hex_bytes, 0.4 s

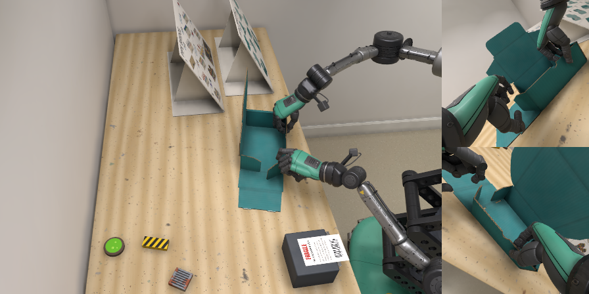R 234 947 969, 10 99 4, -98 11 -16, 0, tips 16 40 124, 17 52 124, 6 50 125, -12 45 121, -27 49 110. L 210 935 789, -49 82 29, 71 57 -42, 25, tips 16 -19 106, 16 -74 108, 7 -44 74, -10 -40 66, -21 -39 59. Base. Camera 1001, 1 73 68, 100 -2 0

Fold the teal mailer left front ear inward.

800800800800800800FFF7FD8097F48008008008008008007F781680D80080080084F73795F7FD970A10BC8800800800800800800800800800800800800800800800800800800
